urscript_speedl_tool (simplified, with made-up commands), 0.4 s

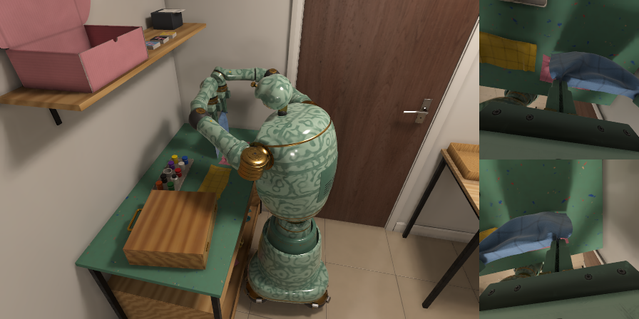R -104 745 1485, 10 99 -2, 27 -1 96, 3. L -144 742 1322, 11 99 -2, 26 -1 97, 3. Base. Camera 1750, -1 60 80, 100 2 0

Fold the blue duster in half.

right: speedl(in_tool([0.086, 0.002, 0.066, -0.02, 0.24, 0.00]), a=5)
right: rq_move(241)
left: speedl(in_tool([0.089, 0.003, 0.067, 0.01, 0.21, 0.00]), a=5)
left: rq_move(244)
set_base([0.000, 0.000, 0.000])
